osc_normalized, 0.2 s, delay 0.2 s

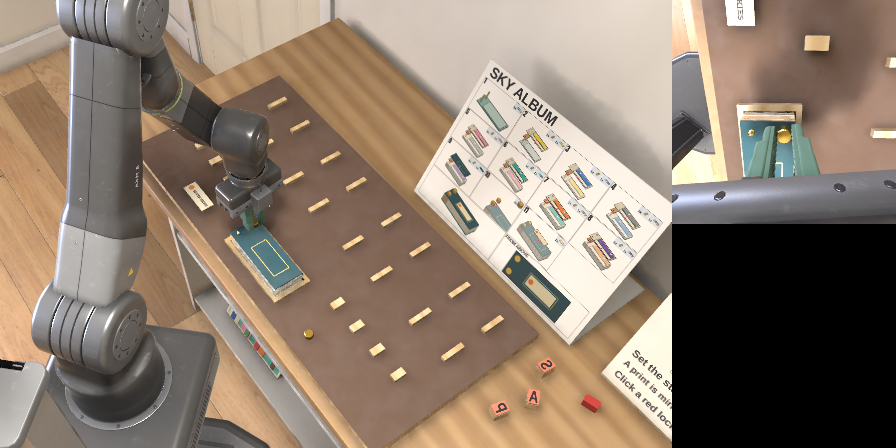R 407 -139 64, 0 0 -100, 77 -64 0, 15. Base. Camera -429 -420 1208, 59 9 -80, 15 -99 0

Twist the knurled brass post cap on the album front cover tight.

[0.000, 0.000, 0.000, -0.001, 0.000, -0.540, 0.84, 0.000, 0.000, 0.000]
